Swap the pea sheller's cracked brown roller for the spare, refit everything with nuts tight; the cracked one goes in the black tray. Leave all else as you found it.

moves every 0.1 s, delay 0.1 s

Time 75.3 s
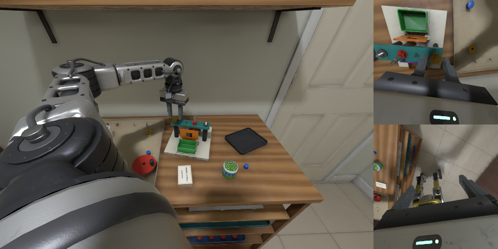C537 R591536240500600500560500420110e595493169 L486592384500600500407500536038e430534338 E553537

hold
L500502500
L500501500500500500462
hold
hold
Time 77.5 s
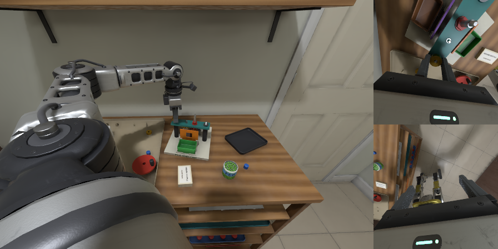C537 R591536240500600500560500420110e595493169 L486595384500600500526500403028e430534338 E553537

L500500500500446500500
L500500500500446500500
L500500500500445500500
L500500500500445500500
L500500500500446500500
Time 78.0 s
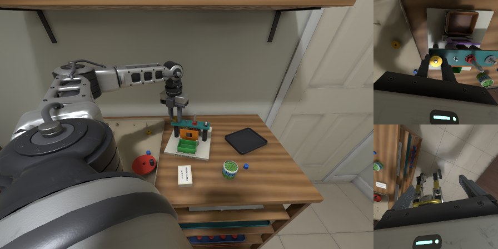C537 R591536240500600500560500420110e595493169 L486595384500600500596500472028e430534338 E553537

L500500500500446500500
L500500500499446500500
L500500500500446500500
L500500500500445500500
L500500500500445500500
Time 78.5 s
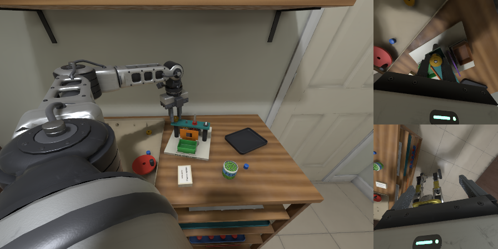C537 R591536240500600500560500420110e595493169 L486595384500600500575500566028e430534338 E553537

L500500500500446500500
L500500500500448500500
L500500500500455500500
L500500500500465500500
L500500500500480500500
